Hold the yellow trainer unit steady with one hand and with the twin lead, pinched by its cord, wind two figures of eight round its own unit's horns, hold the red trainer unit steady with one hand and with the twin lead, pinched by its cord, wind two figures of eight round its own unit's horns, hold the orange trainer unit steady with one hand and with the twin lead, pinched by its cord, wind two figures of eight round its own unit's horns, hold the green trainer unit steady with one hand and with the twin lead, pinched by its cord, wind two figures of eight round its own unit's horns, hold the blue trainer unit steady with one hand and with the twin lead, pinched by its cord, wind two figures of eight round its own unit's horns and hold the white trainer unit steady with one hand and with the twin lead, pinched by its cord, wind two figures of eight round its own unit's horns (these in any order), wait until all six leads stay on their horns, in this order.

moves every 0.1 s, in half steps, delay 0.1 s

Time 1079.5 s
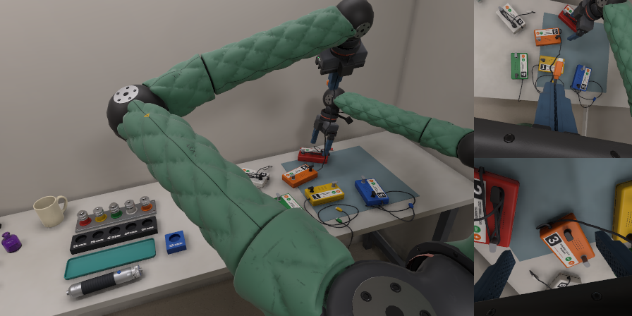C533 R565686540475596489527496404102e666640451 L557589467498589547598493517001e445567395

R422516452501468510500e438510502
R434512459501472508500
R445510464501476508500
R468506479502486504500
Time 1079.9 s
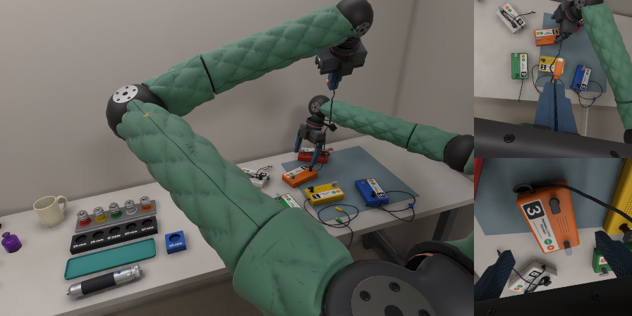C533 R549690531472595484548499412102e657642451 L557589466498588547598493517001e445567395

R491500493500496502500
hold
hold
hold
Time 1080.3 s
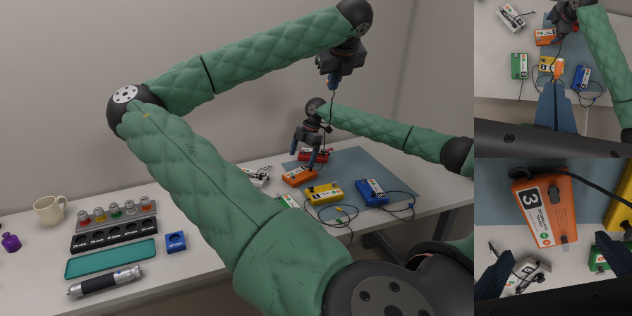C533 R547691530471594483551500414102e655643451 L557589466498588547598493517001e445567395

hold
R498496498 L500496496
hold
R498496496
